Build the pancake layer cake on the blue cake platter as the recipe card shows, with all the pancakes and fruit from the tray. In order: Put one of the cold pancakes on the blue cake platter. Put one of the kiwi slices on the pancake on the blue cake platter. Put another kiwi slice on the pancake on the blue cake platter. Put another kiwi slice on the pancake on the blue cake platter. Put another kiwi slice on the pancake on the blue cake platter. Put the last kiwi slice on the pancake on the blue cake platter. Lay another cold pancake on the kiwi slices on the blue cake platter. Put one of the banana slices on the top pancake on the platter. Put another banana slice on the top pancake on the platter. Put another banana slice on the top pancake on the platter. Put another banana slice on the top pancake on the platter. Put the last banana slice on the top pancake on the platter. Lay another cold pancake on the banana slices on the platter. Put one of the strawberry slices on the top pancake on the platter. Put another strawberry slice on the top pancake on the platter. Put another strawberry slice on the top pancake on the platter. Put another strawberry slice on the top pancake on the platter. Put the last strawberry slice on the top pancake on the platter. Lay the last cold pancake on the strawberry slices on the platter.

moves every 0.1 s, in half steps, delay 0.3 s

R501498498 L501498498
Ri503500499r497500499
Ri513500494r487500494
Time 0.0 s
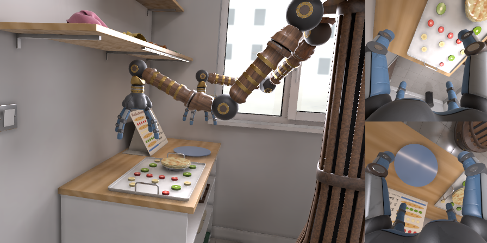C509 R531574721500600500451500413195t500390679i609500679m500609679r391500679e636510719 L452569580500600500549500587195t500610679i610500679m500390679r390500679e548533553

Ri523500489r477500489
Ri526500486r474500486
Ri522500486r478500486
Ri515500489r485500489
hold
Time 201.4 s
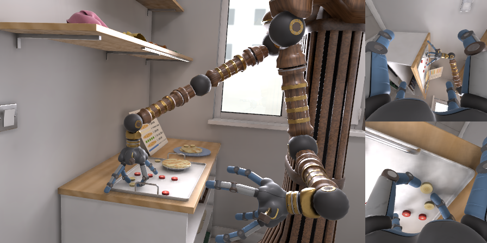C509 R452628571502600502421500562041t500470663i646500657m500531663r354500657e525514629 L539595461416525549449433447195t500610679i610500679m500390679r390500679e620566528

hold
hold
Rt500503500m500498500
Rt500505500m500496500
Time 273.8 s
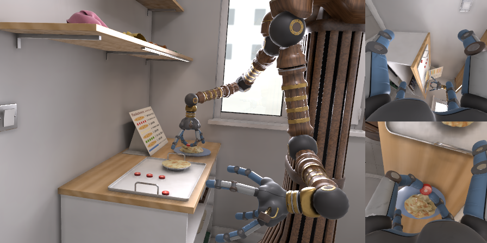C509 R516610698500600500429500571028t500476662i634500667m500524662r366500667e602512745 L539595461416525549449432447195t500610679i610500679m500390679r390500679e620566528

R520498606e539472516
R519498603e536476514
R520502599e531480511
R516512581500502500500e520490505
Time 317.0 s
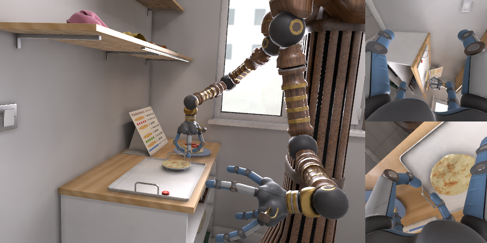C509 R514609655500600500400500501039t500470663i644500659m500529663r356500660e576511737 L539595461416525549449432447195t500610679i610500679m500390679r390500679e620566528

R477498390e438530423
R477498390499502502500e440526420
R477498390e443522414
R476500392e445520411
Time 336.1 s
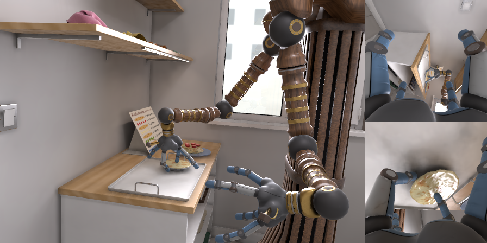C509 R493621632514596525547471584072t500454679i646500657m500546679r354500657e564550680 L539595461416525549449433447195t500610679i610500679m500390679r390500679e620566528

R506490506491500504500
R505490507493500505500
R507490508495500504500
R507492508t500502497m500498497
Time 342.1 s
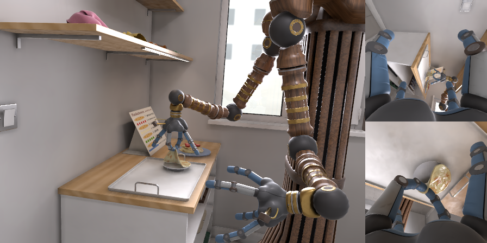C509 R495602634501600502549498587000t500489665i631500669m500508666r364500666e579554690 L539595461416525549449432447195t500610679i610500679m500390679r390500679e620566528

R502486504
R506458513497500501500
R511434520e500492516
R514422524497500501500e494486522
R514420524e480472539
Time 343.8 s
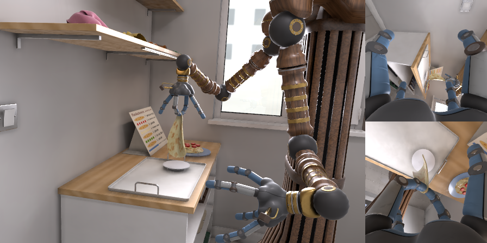C509 R501557647499600499549502587000t500489665i627500672m500508666r364500666e566526720 L539595461416525549449433447195t500610679i610500679m500390679r390500679e620566528

R521490588e560408585
R521496588e571446561
R520498585497500501500e575478538
R521500584e575492529
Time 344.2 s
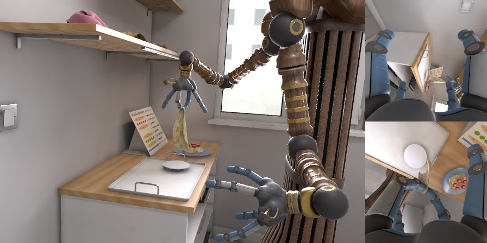C509 R504550662498600498548503588000t500489665i627500672m500508666r364500666e574508738 L539595461416525549449432447195t500610679i610500679m500390679r390500679e620566528

R521500581e569496524
R519502575498502499500e561496519
R516504569e554494515
R515506559500500500500e547496511
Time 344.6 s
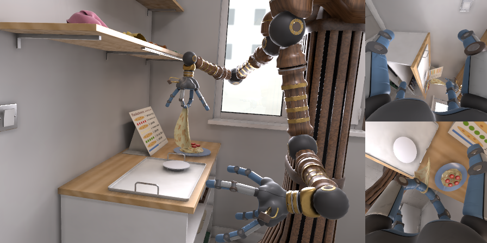C509 R509550683498600496548504588000t500489665i627500672m500508666r364500666e591501748 L539595461416525549449432447195t500610679i610500679m500390679r390500679e620566528

R513506549e541496509
R511506541499500502500
R509504533
R508504523
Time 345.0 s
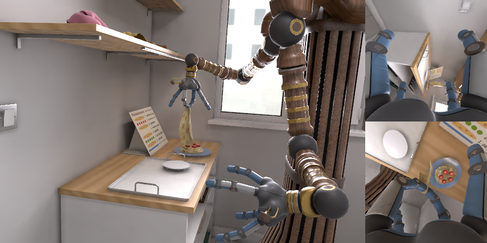C509 R512551697498600495549506587000t500489665i627500672m500508666r364500666e603500751 L539595461416525549449432447195t500610679i610500679m500390679r390500679e620566528

R504502514
R503500506
hold
R503498499
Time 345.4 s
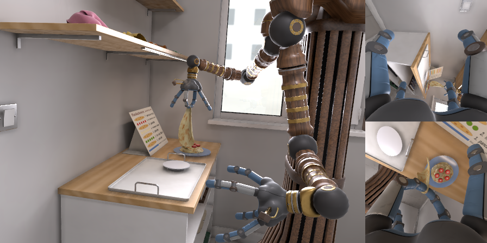C509 R514553706497600494548507587000t500489665i627500672m500508666r364500666e610500752 L539595461416525549449432447195t500610679i610500679m500390679r390500679e620566528

hold
hold
hold
R502498497499500502500
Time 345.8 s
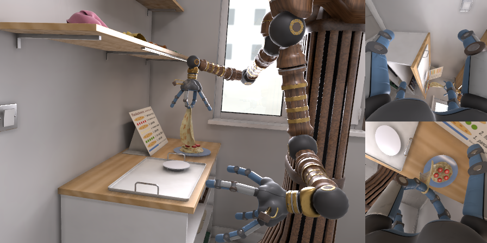C509 R514553708497600494548507587000t500489665i627500672m500508666r364500666e610500752 L539595461416525549449432447195t500610679i610500679m500390679r390500679e620566528

R501498494
hold
hold
hold
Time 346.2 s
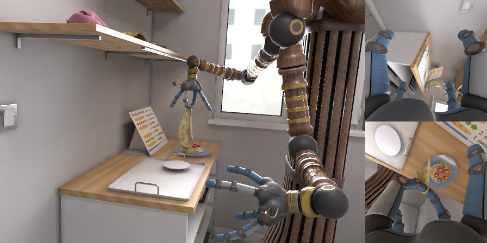C509 R514553707497600494548507587000t500489665i627500672m500508666r364500666e611501752 L539595461416525549449432447195t500610679i610500679m500390679r390500679e620566528

hold
hold
hold
hold
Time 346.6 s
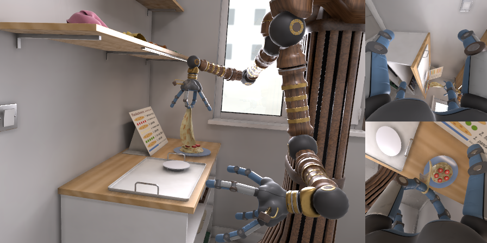C509 R514553707497600494548507587000t500489665i627500672m500508666r364500666e611501752 L539595461416525549449432447195t500610679i610500679m500390679r390500679e620566528

hold
hold
hold
hold
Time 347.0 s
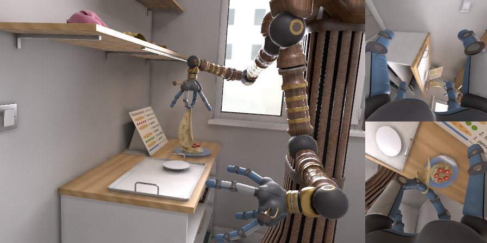C509 R514553707497600494548507587000t500489665i627500672m500508666r364500666e611501752 L539595461416525549449432447195t500610679i610500679m500390679r390500679e620566528

hold
hold
hold
hold
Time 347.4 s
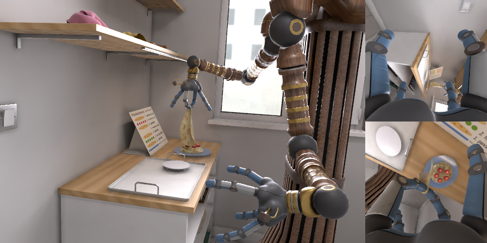C509 R514553707497600494548507587000t500489665i627500672m500508666r364500666e611501752 L539595461416525549449432447195t500610679i610500679m500390679r390500679e620566528

hold
hold
hold
hold
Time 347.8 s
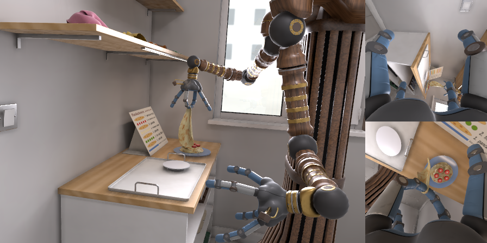C509 R514553707497600494548507587000t500489665i627500672m500508666r364500666e611501752 L539595461416525549449432447195t500610679i610500679m500390679r390500679e620566528

hold
hold
hold
hold
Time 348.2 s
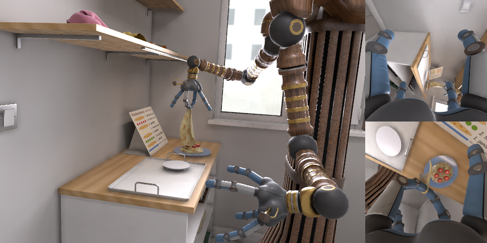C509 R514553707497600494548507587000t500489665i627500672m500508666r364500666e611501752 L539595461416525549449432447195t500610679i610500679m500390679r390500679e620566528

hold
hold
hold
hold
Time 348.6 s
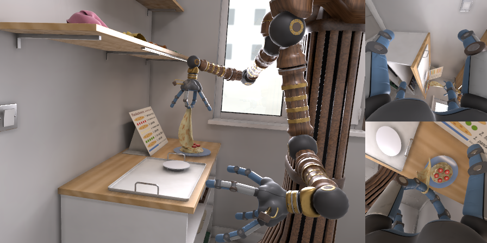C509 R514553707497600494548507587000t500489665i627500672m500508666r364500666e611501752 L539595461416525549449432447195t500610679i610500679m500390679r390500679e620566528

hold
hold
hold
hold
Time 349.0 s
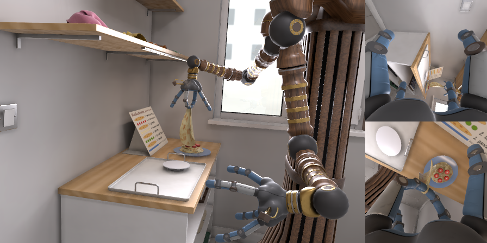C509 R514553707497600494548507587000t500489665i627500672m500508666r364500666e611501752 L539595461416525549449432447195t500610679i610500679m500390679r390500679e620566528

hold
hold
hold
hold
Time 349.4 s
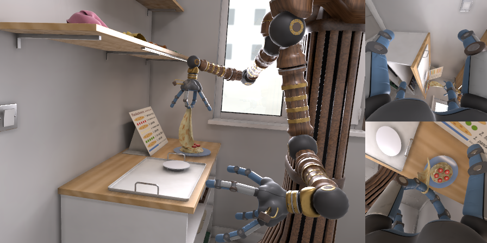C509 R514553707497600494548507587000t500489665i627500672m500508666r364500666e611501752 L539595461416525549449432447195t500610679i610500679m500390679r390500679e620566528

hold
hold
hold
hold
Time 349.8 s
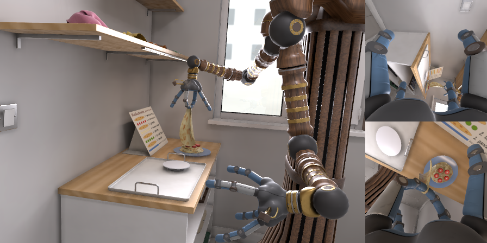C509 R514553707497600494548507587000t500489665i627500672m500508666r364500666e611501752 L539595461416525549449432447195t500610679i610500679m500390679r390500679e620566528

hold
hold
hold
hold
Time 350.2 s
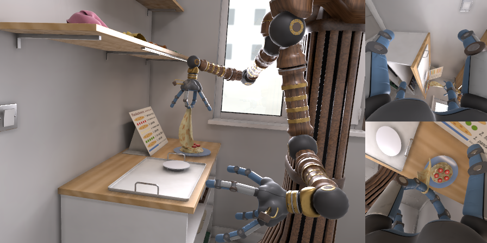C509 R514553707497600494548507587000t500489665i627500672m500508666r364500666e611501752 L539595461416525549449432447195t500610679i610500679m500390679r390500679e620566528

hold
hold
hold
hold
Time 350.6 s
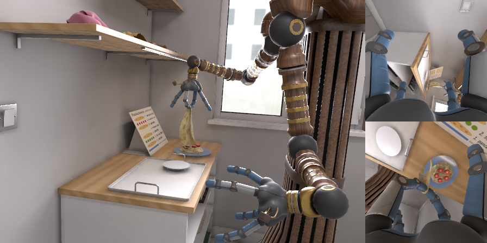C509 R514553707497600494548507587000t500489665i627500672m500508666r364500666e611501752 L539595461416525549449432447195t500610679i610500679m500390679r390500679e620566528

hold
hold
hold
hold
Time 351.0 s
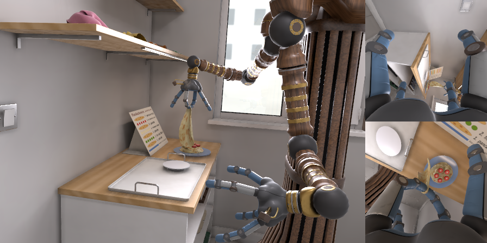C509 R514553707497600494548507587000t500489665i627500672m500508666r364500666e611501752 L539595461416525549449432447195t500610679i610500679m500390679r390500679e620566528

hold
hold
hold
hold
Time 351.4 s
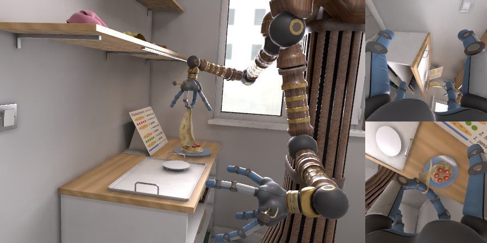C509 R514553707497600494548507587000t500489665i627500672m500508666r364500666e611501752 L539595461416525549449432447195t500610679i610500679m500390679r390500679e620566528

hold
hold
hold
hold
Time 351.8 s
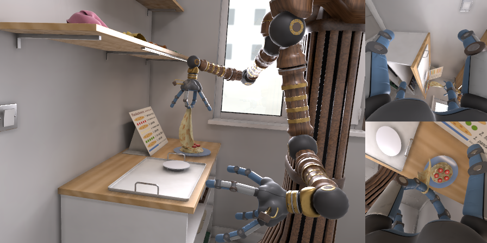C509 R514553707497600494548507587000t500489665i627500672m500508666r364500666e611501752 L539595461416525549449432447195t500610679i610500679m500390679r390500679e620566528

hold
hold
hold
hold
